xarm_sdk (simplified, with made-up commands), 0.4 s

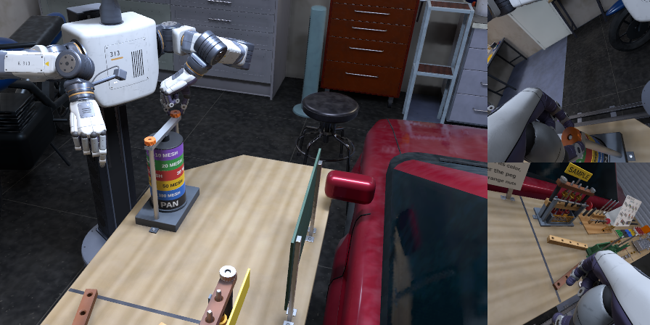R 589 -360 299, 0 0 -100, 95 -32 0, 27, tips 15 18 124, 15 76 125, 6 44 74, -10 40 66, -22 39 60. L 495 -66 295, 0 -1 -100, 58 82 -1, 11, tips 19 -28 124, 16 -64 125, 6 -45 62, -10 -43 56, -22 -41 51. Base. Camera 1562 -798 917, -61 59 -53, 68 73 3
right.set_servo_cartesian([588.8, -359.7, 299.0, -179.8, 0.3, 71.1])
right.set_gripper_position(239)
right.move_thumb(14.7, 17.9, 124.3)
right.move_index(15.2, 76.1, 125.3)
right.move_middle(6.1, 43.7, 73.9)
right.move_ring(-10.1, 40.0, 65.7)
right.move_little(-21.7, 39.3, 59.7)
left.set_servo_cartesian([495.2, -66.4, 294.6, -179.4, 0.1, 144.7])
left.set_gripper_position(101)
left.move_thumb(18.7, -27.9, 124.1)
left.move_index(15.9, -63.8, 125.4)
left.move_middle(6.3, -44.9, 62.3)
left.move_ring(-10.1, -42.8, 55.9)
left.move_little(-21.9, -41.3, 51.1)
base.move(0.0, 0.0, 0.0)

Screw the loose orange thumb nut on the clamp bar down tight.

right.set_servo_cartesian([590.1, -360.5, 297.9, -179.7, 0.3, 71.1])
right.set_gripper_position(241)
right.move_thumb(14.8, 17.8, 124.3)
right.move_index(15.7, 75.4, 125.2)
right.move_middle(5.8, 43.6, 73.7)
right.move_ring(-10.1, 40.0, 65.8)
right.move_little(-21.5, 39.3, 59.7)
left.set_servo_cartesian([498.3, -68.3, 293.4, -179.6, 0.2, 145.0])
left.set_gripper_position(260)
left.move_thumb(15.7, -15.0, 124.1)
left.move_index(15.9, -77.6, 125.5)
left.move_middle(6.3, -43.9, 67.9)
left.move_ring(-10.1, -41.3, 59.9)
left.move_little(-21.9, -40.8, 54.1)
base.move(-0.1, 0.1, 0.0)
